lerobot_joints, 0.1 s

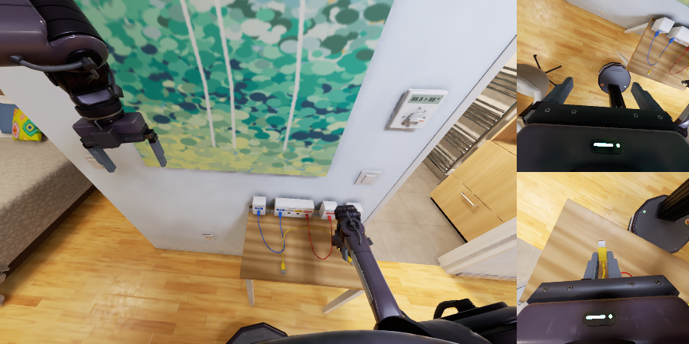R joints -2 15 12 84 5 -107 142, 345 -424 79, -41 -13 -90, -31 95 0, 15. L joints 147 28 -137 91 -78 48 137, 507 226 541, 0 0 -100, 0 -100 0, 110. Torso joints 905. Base. Camera 137 -15 821, 71 -12 -69, -17 -99 0
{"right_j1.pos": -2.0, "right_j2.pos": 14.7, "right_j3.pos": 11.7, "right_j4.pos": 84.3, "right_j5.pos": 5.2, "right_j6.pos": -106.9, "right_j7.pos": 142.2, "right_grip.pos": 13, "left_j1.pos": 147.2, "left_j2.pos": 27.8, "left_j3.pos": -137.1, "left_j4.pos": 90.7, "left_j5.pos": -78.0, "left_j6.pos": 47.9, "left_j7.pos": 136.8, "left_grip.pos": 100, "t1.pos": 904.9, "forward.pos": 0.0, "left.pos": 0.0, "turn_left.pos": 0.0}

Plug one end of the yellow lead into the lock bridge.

{"right_j1.pos": -3.6, "right_j2.pos": 17.6, "right_j3.pos": 9.0, "right_j4.pos": 86.0, "right_j5.pos": -0.7, "right_j6.pos": -102.1, "right_j7.pos": 133.7, "right_grip.pos": 0, "left_j1.pos": 147.4, "left_j2.pos": 28.0, "left_j3.pos": -137.0, "left_j4.pos": 90.9, "left_j5.pos": -78.0, "left_j6.pos": 47.8, "left_j7.pos": 136.9, "left_grip.pos": 100, "t1.pos": 904.9, "forward.pos": 0.1, "left.pos": 0.0, "turn_left.pos": 0.0}
